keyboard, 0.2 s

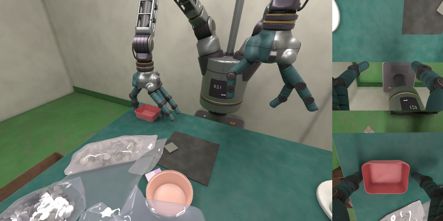R -102 452 735, 0 100 -1, 89 0 -46, 142, tips 0 -86 232, 37 163 207, 0 84 234, -37 164 207. L 340 269 532, 0 100 0, -89 0 46, 125, tips 0 86 232, 37 -164 207, 0 -68 234, -37 -164 207. Camera 491, 0 52 85, 100 1 0

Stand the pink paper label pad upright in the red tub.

R> index 0 1 -1 L> x20 thumb 0 -6 0 middle 0 7 0
